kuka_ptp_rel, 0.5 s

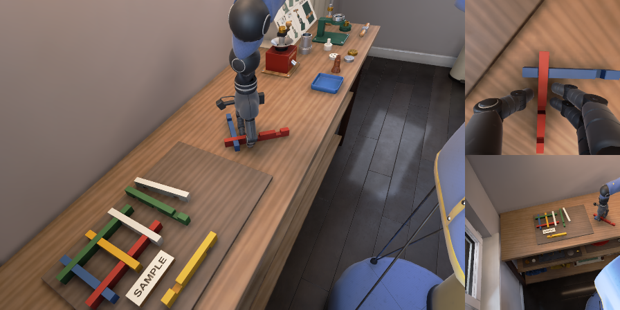R joints 119 31 -125 120 -63 10 -125, 663 -152 24, 3 -3 -100, 48 -87 4, 30, tips 0 -27 176, 15 26 178, -15 25 178. Torso joints 591. Camera 438 447 590, 31 -63 -71, -93 -35 -9

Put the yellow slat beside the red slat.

PTP_REL {A1 2.59, A2 0.44, A3 1.69, A4 0.29, A5 -1.78, A6 3.13, A7 0.57}
GRIP(31.2)
